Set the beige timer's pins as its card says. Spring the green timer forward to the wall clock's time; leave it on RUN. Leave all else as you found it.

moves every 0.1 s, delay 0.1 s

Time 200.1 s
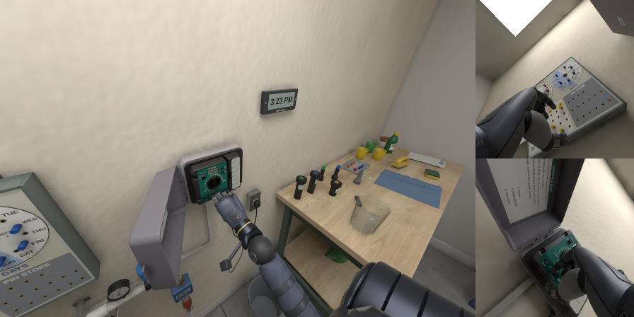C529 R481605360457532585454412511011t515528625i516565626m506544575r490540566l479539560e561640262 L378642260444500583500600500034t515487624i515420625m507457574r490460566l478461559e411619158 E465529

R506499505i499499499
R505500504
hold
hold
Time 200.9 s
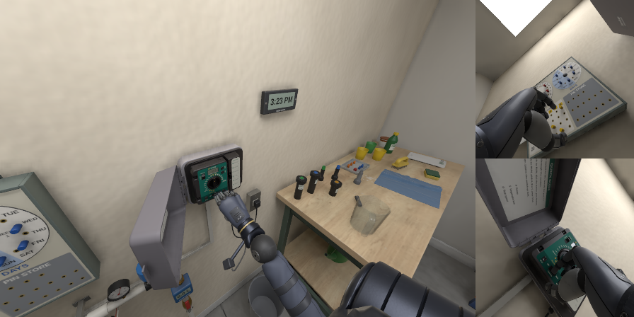C529 R482605360458532585454412511011t515529625i515565625m506544575r490540566l479539560e561640261 L378642260444500583500600500034t515487624i515420625m507457574r490460566l478461559e411619158 E465529

R517503479
R524508476t500497500i500504500
R530515476t500488500i500512500
R534521478t500485500i500515500
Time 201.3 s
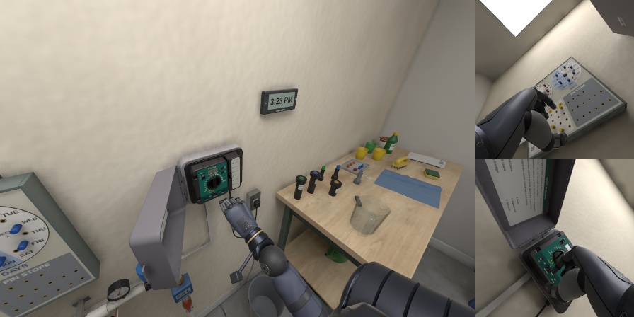C529 R491608351457532585455412510014t515527625i515567625m506544575r490540566l479539560e575634249 L378642260444500583500600500034t515487624i515420625m507457574r490460566l478461559e411619158 E465529

R535523480
R533523482
R528520485
R523517488
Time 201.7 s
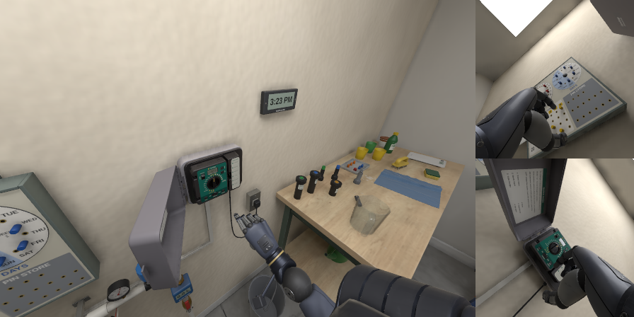C529 R505617342457532585455411510034t515513625i515580625m506544575r490540566l479539560e591622239 L378642260444500583500600500034t515487624i515420625m507457574r490460566l478461559e410619158 E465529

R516512491
R510507495
R505504498
hold
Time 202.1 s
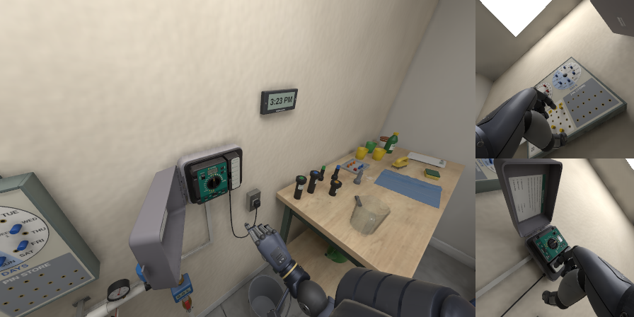C529 R511622339457532585455411510034t515513625i515580625m506544575r490540566l479539560e596618237 L378642260444500583500600500034t515487624i515420625m507457574r490460566l478461559e411619158 E465529

hold
hold
hold
hold
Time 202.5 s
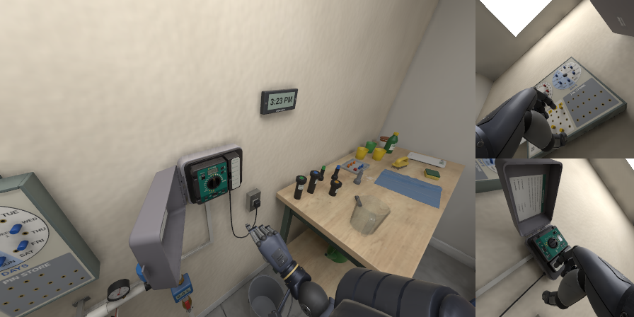C529 R512622338457532585455411510034t515513625i515580625m506544575r490540566l479539560e596617237 L378642260444500583500600500034t515487624i515420625m507457574r490460566l478461559e411619158 E465529

hold
hold
hold
hold
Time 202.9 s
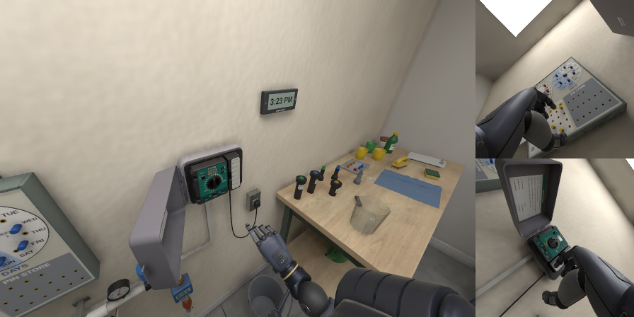C529 R512622338457532585455411510034t515513625i515580625m506544575r490540566l479539560e596617237 L378642260444500583500600500034t515487624i515420625m507457574r490460566l478461559e411619158 E465529

done
